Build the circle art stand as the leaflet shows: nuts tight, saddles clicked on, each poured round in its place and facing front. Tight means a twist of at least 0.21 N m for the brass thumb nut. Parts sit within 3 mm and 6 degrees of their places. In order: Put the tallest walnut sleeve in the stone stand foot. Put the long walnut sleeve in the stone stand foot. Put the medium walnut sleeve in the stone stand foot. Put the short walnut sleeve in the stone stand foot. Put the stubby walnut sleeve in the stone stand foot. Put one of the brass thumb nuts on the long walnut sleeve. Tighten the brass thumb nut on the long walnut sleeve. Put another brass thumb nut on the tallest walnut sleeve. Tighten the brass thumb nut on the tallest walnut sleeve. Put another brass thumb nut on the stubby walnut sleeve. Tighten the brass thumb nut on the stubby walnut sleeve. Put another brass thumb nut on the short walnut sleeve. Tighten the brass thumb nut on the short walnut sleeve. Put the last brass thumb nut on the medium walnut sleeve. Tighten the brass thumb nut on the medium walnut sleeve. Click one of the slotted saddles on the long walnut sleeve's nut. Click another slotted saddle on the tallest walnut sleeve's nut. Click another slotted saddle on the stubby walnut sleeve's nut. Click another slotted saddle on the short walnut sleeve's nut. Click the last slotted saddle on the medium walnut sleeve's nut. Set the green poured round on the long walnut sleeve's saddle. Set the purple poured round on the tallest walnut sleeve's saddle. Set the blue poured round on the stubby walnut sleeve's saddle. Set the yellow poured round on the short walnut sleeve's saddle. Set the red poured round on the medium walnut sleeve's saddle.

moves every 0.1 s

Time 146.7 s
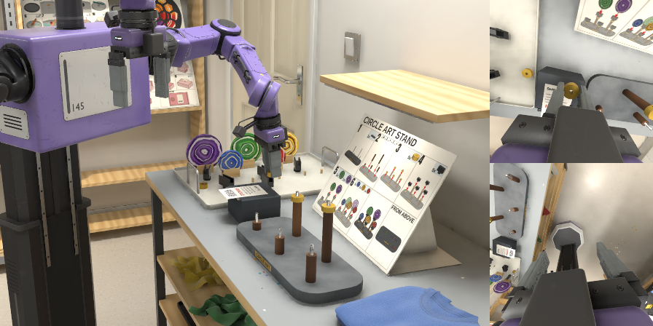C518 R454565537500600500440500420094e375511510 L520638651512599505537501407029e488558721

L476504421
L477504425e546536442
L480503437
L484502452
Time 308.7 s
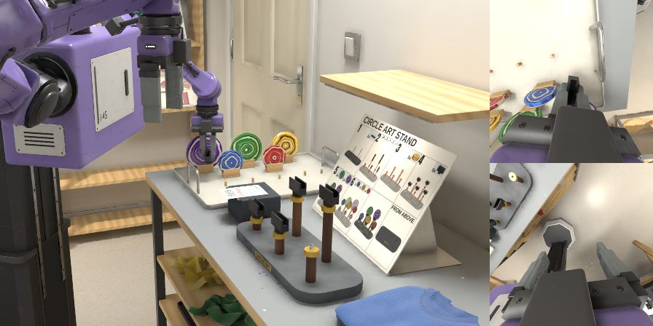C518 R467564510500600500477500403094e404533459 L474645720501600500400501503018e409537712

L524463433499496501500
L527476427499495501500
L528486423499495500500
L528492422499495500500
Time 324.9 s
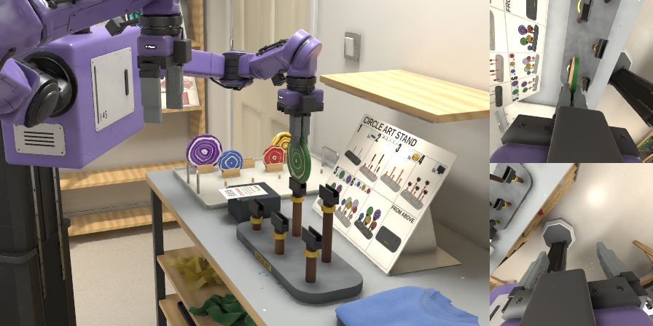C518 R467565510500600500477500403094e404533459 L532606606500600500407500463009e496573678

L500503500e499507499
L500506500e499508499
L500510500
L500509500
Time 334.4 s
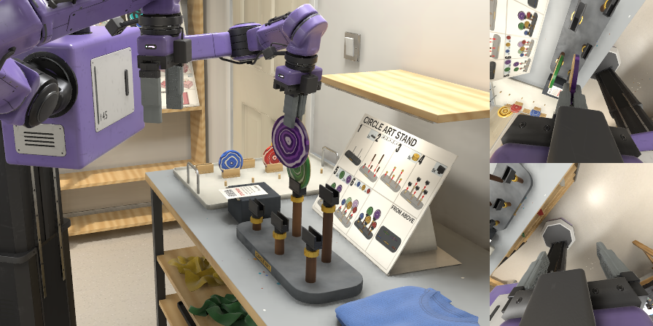C518 R467565509500600500477500403094e404532459 L529590590491599513417500444009e503552660

L551492441499518499500e501488421
L544493451499515499500
L534495463499512499500
L521497478
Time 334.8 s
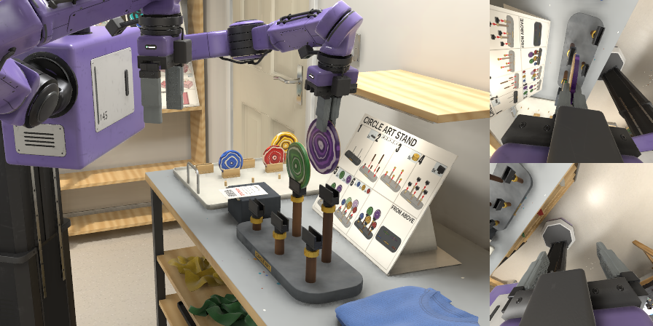C518 R467565509500600500477500403094e404533459 L544587572493599514408499460009e503548634

hold
L504501499499501499500
hold
hold
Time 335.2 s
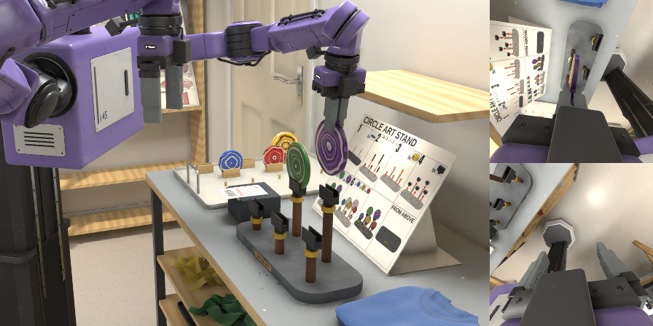C518 R467564510500600500477500403094e404533459 L547587570495599513407500463009e502549630

hold
L499507502
L497513505
L497517506
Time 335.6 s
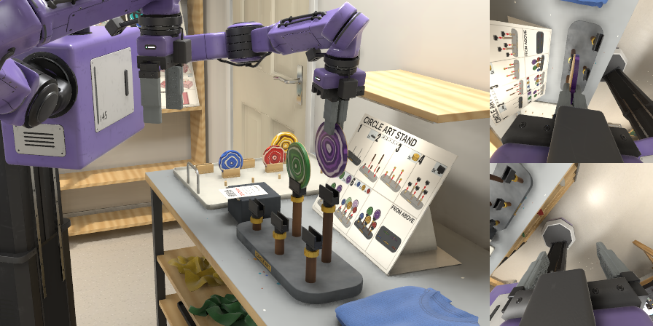C518 R467565509500600500477500403094e404533459 L546589570495599513407500463009e502550631

L499515504
L500512501
L500510500
L499509499
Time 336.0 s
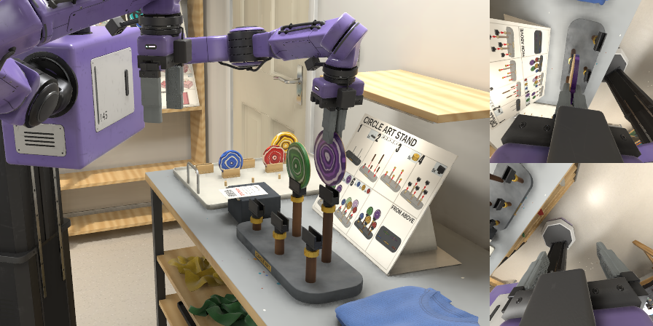C518 R467565510500600500477500403094e404533459 L546593571495599513407500463009e503552633

L500509500
L500506501
hold
hold
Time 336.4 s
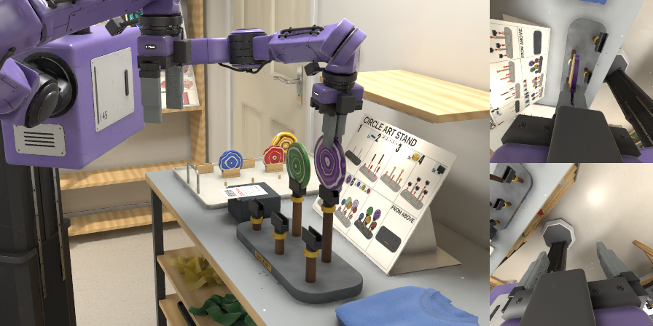C518 R467565510500600500477500403094e404533459 L546596572495599513407500463009e503553633

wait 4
L499499500
hold
hold
L499502500
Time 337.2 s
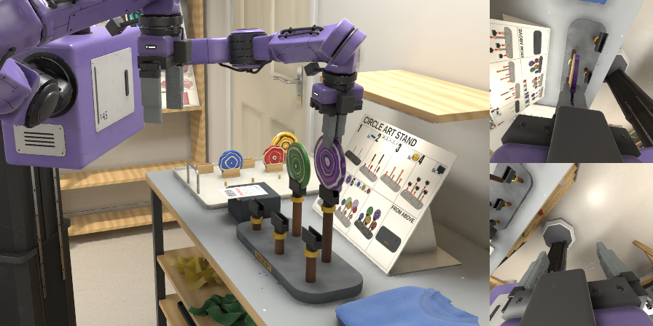C518 R467565510500600500477500403094e404533459 L546596572495599513407501463009e503553634

L499506500
L499509500e501510499
L499510500e501509500
hold
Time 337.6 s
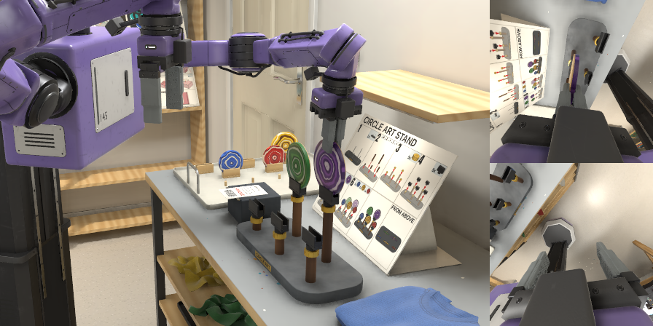C518 R467564510500600500477500403094e404533459 L546599572495599513407501463009e503555634

hold
hold
hold
hold
L499501500500500501515
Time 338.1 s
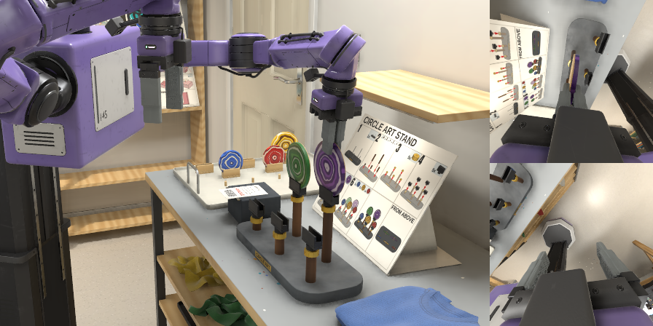C518 R467565510500600500477500403094e404532459 L546599572495599513407501463009e503556634

hold
hold
hold
hold
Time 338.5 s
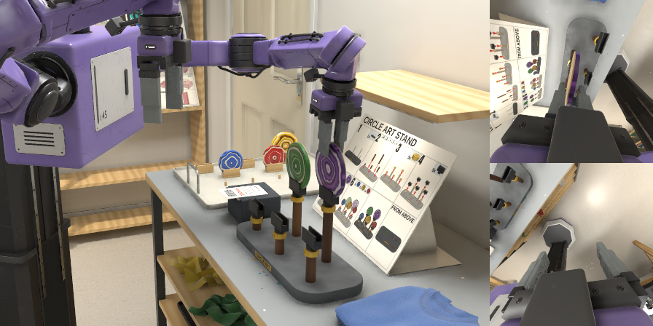C518 R467565510500600500477500403094e404532459 L546599571495599513407500463024e503556634

hold
hold
L500485500
L499471503500499500500
L495458516499495499500e501476518
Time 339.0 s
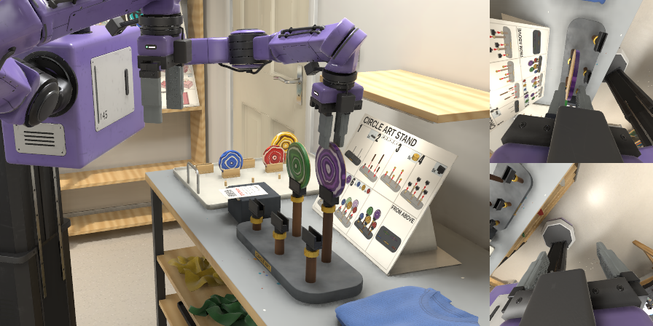C518 R467565509500600500477500403094e404532459 L546594572495599513407500462024e503553634

L488457534499491499500e502475540
L481472553499485499500e501482564
L476491568499482500500e496490580
L473511575498479500500e490504588
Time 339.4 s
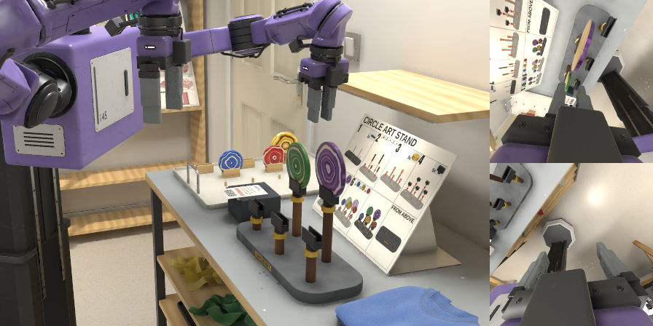C518 R467565509500600500477500403094e404533459 L540585589495599511415501448024e503547651

L473521576498479500500e483510586
L473527575499479500500e475514582
L473529574499479501500e469515575
L472529574499479501500e462517571
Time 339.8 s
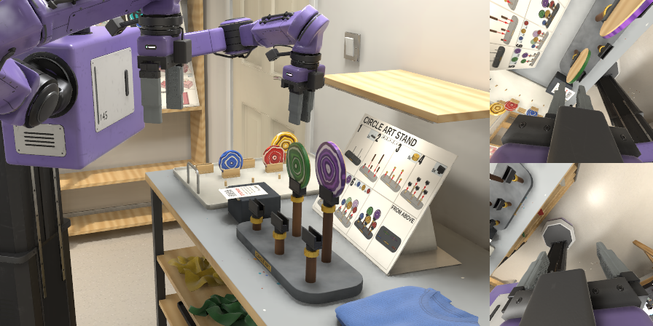C518 R467565510500600500477500403094e404533459 L533593610494600507427501431024e496551679

L472529575499479500500e454516568
L473529575500479499500e448515563
L473530575500479499500e441514559
L473529574500479500500
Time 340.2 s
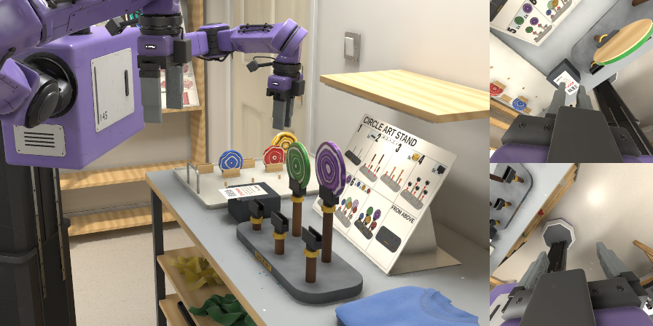C518 R467564510500600500477500403094e404533459 L524602635494600504446500416024e480556701

L473529574499479500500
L473529574500479499500
L474529574500479499500
L474529574500479499500
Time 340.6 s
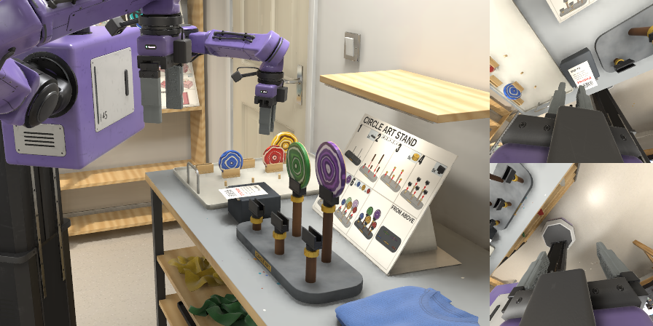C518 R467565510500600500477500403094e404533459 L514613662494600502471500404024e457559715

L474529574500479499500
L474528574500479498500
L474528574500480498500
L474528574500480498500e443496499
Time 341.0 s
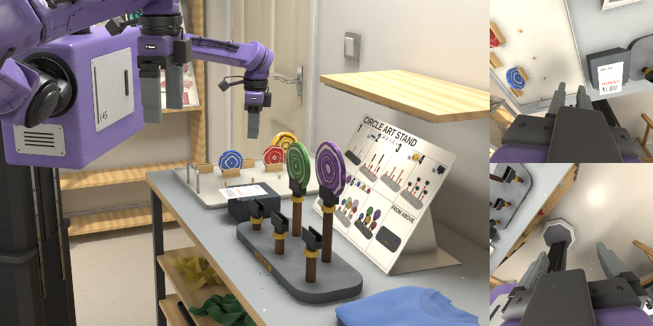C518 R467565510500600500477500403094e404533459 L507621684496600500491499400024e433559720

L474528574501480498500e450497497
L474528574501479499500
L474528573501479498500
L475528572501480498500
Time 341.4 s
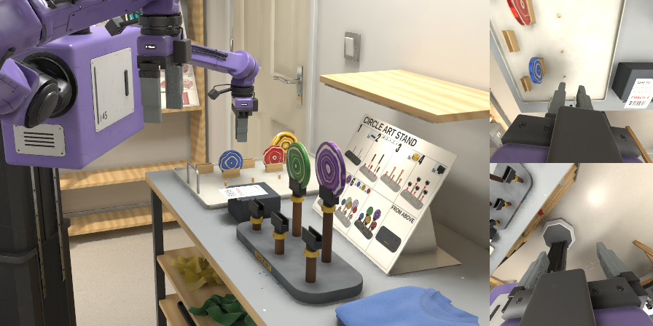C518 R467565510500600500477500403094e404533459 L497632712498600499518499402024e418558718

L475527570501481498500
L479522559501484499500
L484517545501487499500
L491510526
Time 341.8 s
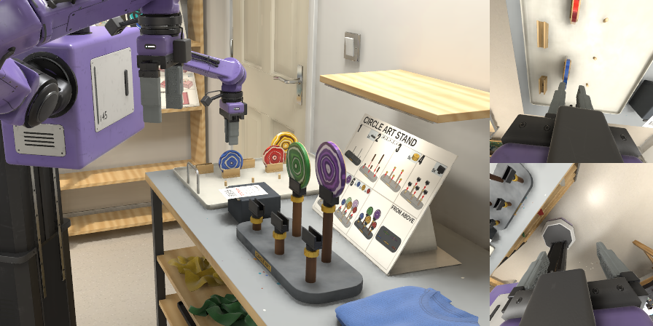C518 R467564510500600500477500403094e404533459 L491639729500600499534499406024e412559717

hold
hold
hold
L500499500
hold
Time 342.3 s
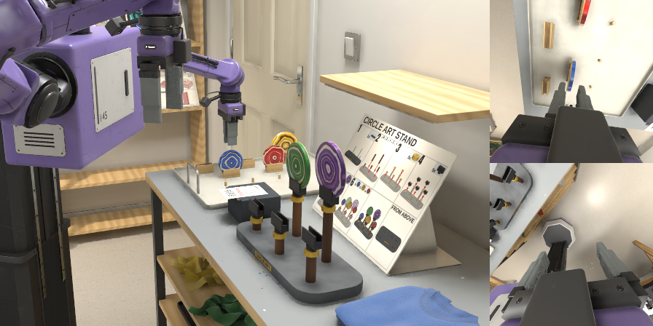C518 R467565510500600500477500403094e404533459 L490640732500600500537500407024e411560717

L500506501
L501518501
L501527501
L501531501e509509502
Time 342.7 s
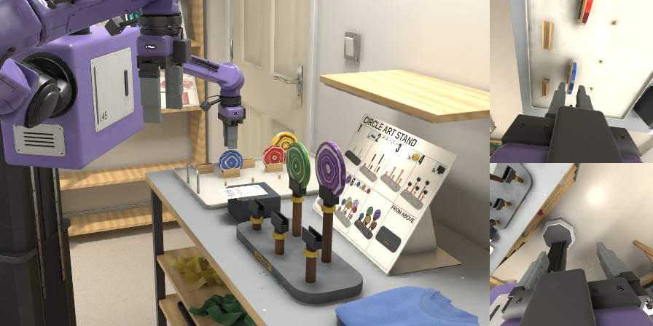C518 R467565510500600500477500403094e404533459 L490644733500600500537500407024e413560717

L500525501
L500515500
hold
hold
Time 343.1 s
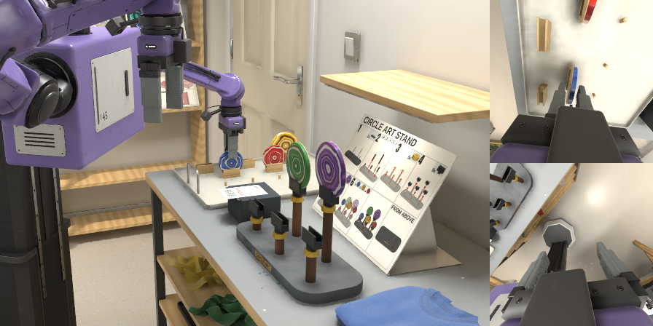C518 R467564510500600500477500403094e404533459 L490651733500600500537500407024e415562717

L500500500500500500476
L500500500
hold
hold
